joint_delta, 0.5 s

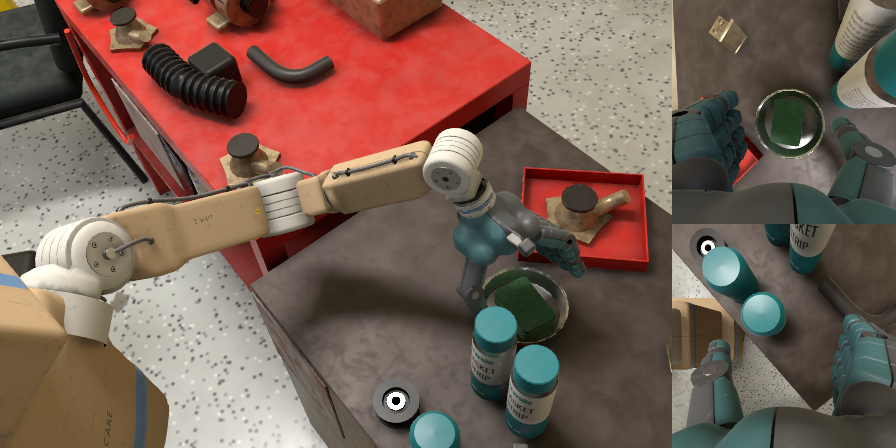R joints 60 1 72 34 -115 32, 626 10 111, -3 39 -92, 100 1 -3, 156, tips 0 -96 181, 43 93 184, 14 93 184, -14 93 184, -43 93 184. L joints 37 47 90 56 -94 52, 658 385 120, 42 -21 -89, -75 -63 -21, 133, tips 0 85 178, 43 -74 183, 14 -74 183, -14 -74 183, -43 -74 183. Torso joints 363. Camera 561 -242 1136, -17 58 -80, 98 11 -13

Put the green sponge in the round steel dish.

R500500499500501500500 L502581584599477578490t500491502i500501500m500501500r500502500l500502500
